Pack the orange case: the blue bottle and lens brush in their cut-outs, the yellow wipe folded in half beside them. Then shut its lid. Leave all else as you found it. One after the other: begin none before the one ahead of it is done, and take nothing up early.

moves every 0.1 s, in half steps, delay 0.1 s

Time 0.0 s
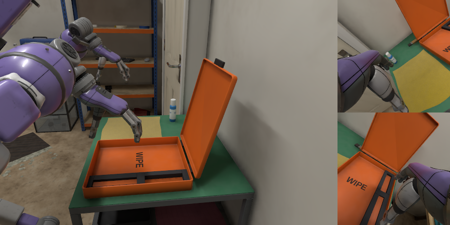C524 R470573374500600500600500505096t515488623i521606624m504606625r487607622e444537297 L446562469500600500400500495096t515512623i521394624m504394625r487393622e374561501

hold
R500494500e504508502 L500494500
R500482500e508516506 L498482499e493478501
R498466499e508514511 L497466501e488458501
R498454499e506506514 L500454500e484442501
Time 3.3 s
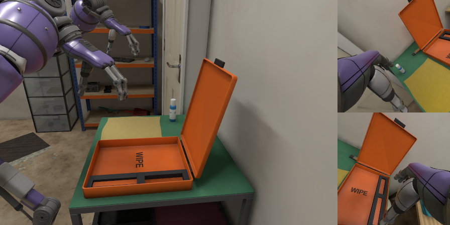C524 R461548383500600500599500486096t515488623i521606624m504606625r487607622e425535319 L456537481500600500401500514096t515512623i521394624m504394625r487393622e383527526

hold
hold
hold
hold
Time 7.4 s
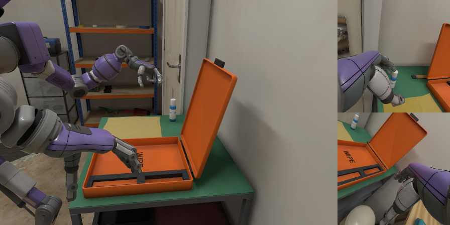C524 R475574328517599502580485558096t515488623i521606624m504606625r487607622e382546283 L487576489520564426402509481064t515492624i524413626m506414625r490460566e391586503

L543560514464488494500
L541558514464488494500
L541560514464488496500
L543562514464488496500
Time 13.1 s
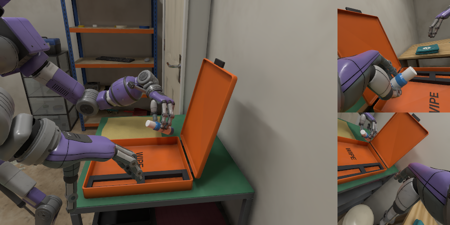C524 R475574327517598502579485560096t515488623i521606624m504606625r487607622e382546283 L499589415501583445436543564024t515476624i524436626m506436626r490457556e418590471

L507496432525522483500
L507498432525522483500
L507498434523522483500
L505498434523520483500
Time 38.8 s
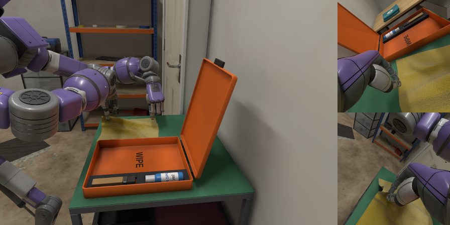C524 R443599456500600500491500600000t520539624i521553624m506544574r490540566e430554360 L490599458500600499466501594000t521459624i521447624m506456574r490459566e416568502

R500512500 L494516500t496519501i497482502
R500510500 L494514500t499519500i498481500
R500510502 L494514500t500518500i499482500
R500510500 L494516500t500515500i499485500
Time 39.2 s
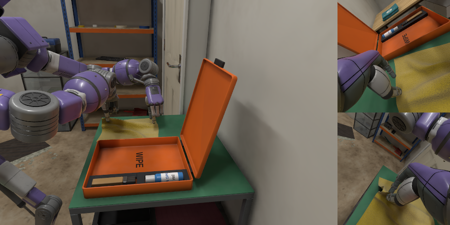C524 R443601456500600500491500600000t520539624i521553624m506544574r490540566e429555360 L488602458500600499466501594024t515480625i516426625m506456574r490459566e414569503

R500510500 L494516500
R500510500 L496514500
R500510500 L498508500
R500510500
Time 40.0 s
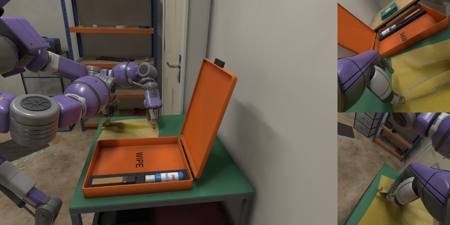C524 R443606456500600500491500600000t520539624i521553624m506544574r490540566e428558360 L487605458500600499466501594043t515493625i515414626m506456574r490459566e413570503

R502510500
R500508500
R498506500
hold
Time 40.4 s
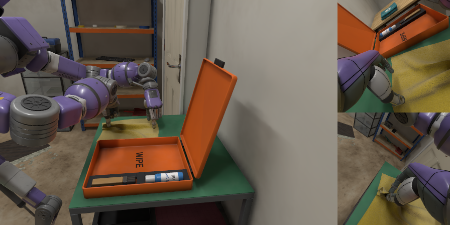C524 R443608456500600500491500600000t520539624i521553624m506544574r490540566e428558360 L487605458500600499466501594043t515493625i515414626m506456574r490459566e413570503

hold
hold
L500514500
L500528500
L500532500
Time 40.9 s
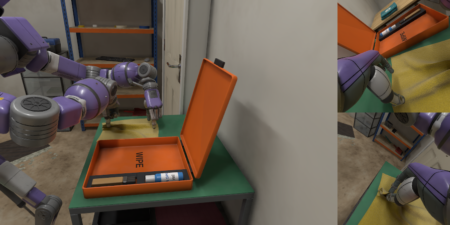C524 R443608456500600500491500600000t520539624i521553624m506544574r490540566e428558360 L487606458500600499466501594043t515493625i515414626m506456574r490459566e413570503

L500526500
L500514500
hold
hold
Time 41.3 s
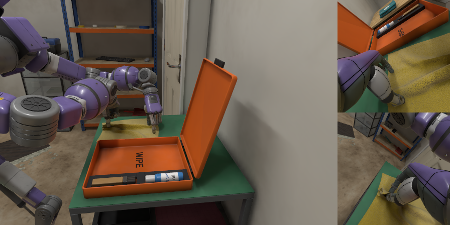C524 R443608456500600500491500600000t520539624i521553624m506544574r490540566e428558360 L487611458500600500466501594043t515493625i515414626m506456574r490459566e412572502

Lt505486500i506515500
Lt504477501i506507502
Lt503475500i505513500
Lt503474498i502513499
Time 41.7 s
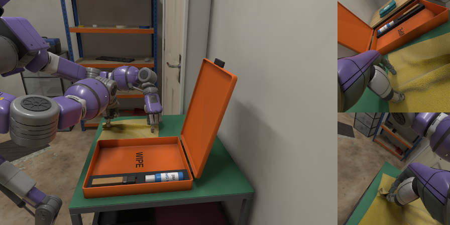C524 R443608456500600500491500600000t520539624i521553624m506544574r490540566e428558360 L487611458500600500465500594030t518484626i521422627m506456574r490459566e412572502

Lt503474496i500514498
Li500512498
Li499511498
Li499511498
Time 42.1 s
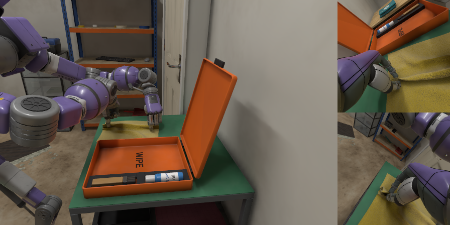C524 R443608456500600500491500600000t520539624i521553624m506544574r490540566e428558360 L487611458500600500466500594000t520458623i522438625m506456574r490459566e412572502

Li499511497
Li499510497
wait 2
R500502500 L500488500
L502474500
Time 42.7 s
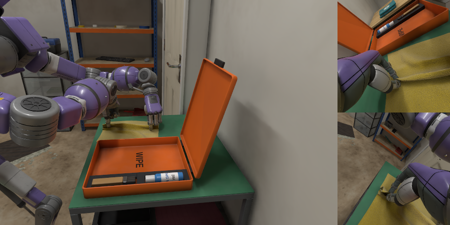C524 R443608456500600500491500600000t520539624i521553624m506544574r490540566e428558360 L487611458500600499466501594000t520459624i521445625m506456574r490459566e412572502

R500482500 L504458500
R498460500 L508452500
R498454500 L510454500
R500464500 L510464500
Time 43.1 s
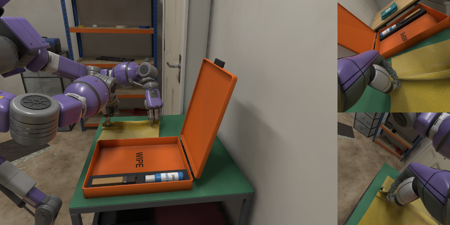C524 R443603456500600501491500600000t520539624i521553624m506544574r490540566e429555360 L488603458500600499466501594000t520459624i521445624m506456574r490459566e415569502

R502480500 L506480500
L502492500
hold
hold
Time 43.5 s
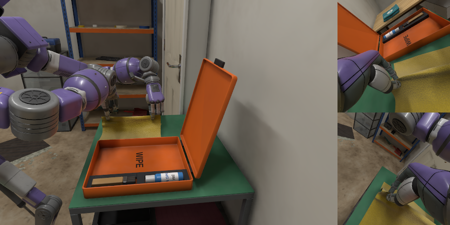C524 R443599456500600500491500600000t520539624i521553624m506544574r490540566e430554360 L489599458500600499466501594000t520460624i521445624m506456574r490459566e416568502

R502478490500502500500 L504478494500498500500
R507456478500506500500e511462474 L509456484
R514438465500508500500e512450462 L513438473
R518434455500510500500e508456456 L518434465
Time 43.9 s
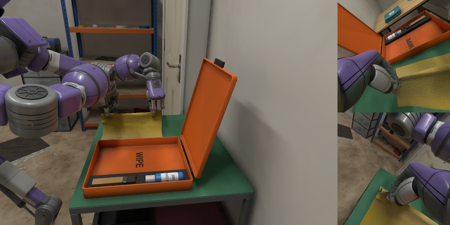C524 R444593453500600500493500600000t520539624i521553624m506544574r490540566e431550358 L490593456500600499465501594000t520460624i521445624m506456574r490459566e418566501

R523442443500510500500e502468446 L524444451500498500500
R527460431500510502500e499480438 L527462441
R531480423500510502500 L531480431500498500500
R532496419500510500500 L531494427
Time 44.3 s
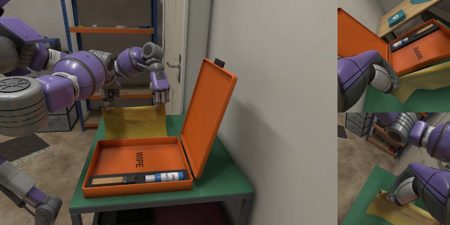C524 R450582438500600501502499600000t520539624i521553624m506544574r490540566e431543343 L496583443500600499464501593000t520460624i521445624m506456574r490459566e428562492

R530504419500510500500 L529504425500498500500
R525508423500510500500 L525508427
R519510429500508500500 L519510431500498498500
R515510435498508500500e480500447 L515508437
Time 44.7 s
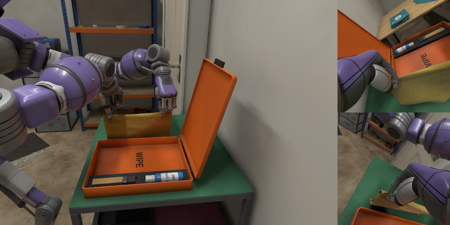C524 R455583423501600501508499600000t520539624i521553624m506544574r490540566e428544332 L501583429500600500463500593000t520460624i521445624m506456574r490459566e433562483

R511510436498508502500e480498451 L511510438
R509510438500508502500e478502453 L509510440
R506512444500504500500 L506512444
R506510452 L506510450
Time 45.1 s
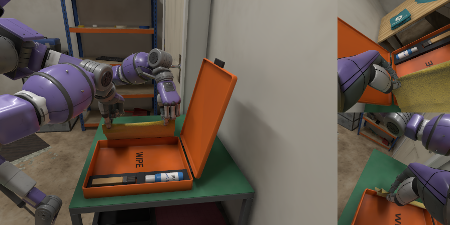C524 R457585410500600501514499599000t520539624i521553624m506544574r490540566e424545321 L504586417500600500462500593000t520460624i521445624m506456574r490459566e437562475

R506510460 L504510458
R505510466 L503510466
R503506480 L503506480
R500502492
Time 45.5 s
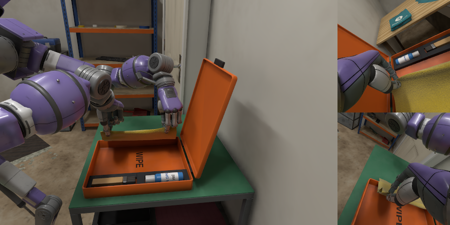C524 R458588402500600501513499599000t520539624i521553624m506544574r490540566e420547314 L505588408500600500462500593000t520460624i521445624m506456574r490459566e438562468

hold
hold
hold
hold
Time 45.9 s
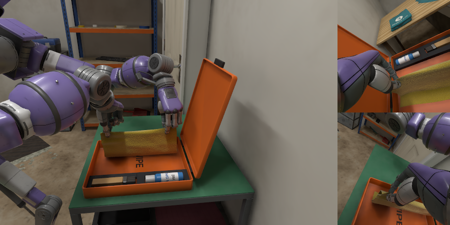C524 R458588402500600500513500599000t520539624i521553624m506544574r490540566e420547314 L505588408501600500462501593000t520460624i521445624m506456574r490459566e438562468

hold
hold
hold
hold
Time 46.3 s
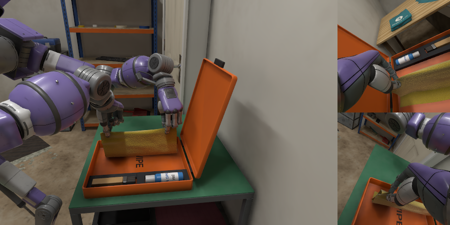C524 R458588402500600500513500599000t520539624i521553624m506544574r490540566e420547314 L505588408501600500462501593000t520460624i521445624m506456574r490459566e438562468

hold
hold
hold
hold
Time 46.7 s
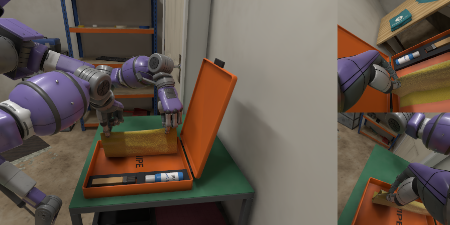C524 R458588402500600500513500599000t520539624i521553624m506544574r490540566e420547314 L505588408501600500462501593000t520460624i521445624m506456574r490459566e438562468

hold
hold
hold
hold
hold
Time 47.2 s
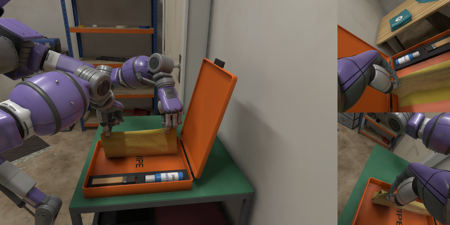C524 R458588402500600500513500599000t520539624i521553624m506544574r490540566e420547314 L505588408501600500462501593000t520460624i521445624m506456574r490459566e438562468

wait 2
R500496510 L500496510
R497492520 L497492520
R497494528 L497492528
R497498530 L497496530
R497500526 L497502526
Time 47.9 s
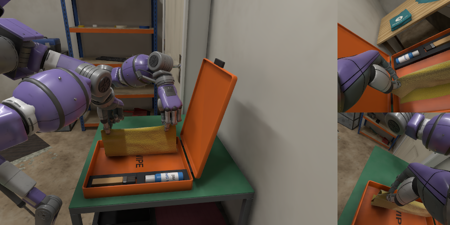C524 R458587406500600500513500599000t520539624i521553624m506544574r490540566e422546318 L504586412501600499462501593000t520460624i521445624m506456574r490459566e437562471

R497504516 L497506516
R498512502 L500512502
R500520492 L502520490
R503530478 L503530478
